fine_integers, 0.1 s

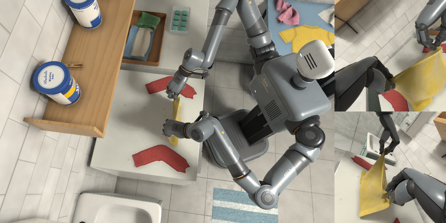R 494 -203 1042, 8 4 -100, 88 46 9, 0, tips 17 45 121, 24 57 124, 6 57 125, -13 51 121. L 582 -42 1061, 8 -6 -100, -78 61 -10, 0, tips 16 -38 124, 24 -50 125, 6 -50 125, -13 -47 121. Base. Camera 692 213 2095, -11 -31 -94, -94 34 0
49426,-20344,104170,16072,26467,1205,0,1693,4526,12113,2439,5691,12447,560,5708,12460,-1291,5095,12125,58189,-4164,106052,-13594,27836,-1401,0,1590,-3843,12413,2373,-5010,12481,560,-4952,12546,-1259,-4738,12112,0,0,0

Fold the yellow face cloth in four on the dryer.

51307,-21359,102985,16056,26455,1234,0,2091,6733,11009,2349,4092,11716,560,4752,11982,-1300,5088,12126,60062,-5058,104682,-13582,27822,-1429,0,2096,-7195,10787,2183,-3129,11614,560,-3784,11881,-1303,-4728,12113,1,0,-1
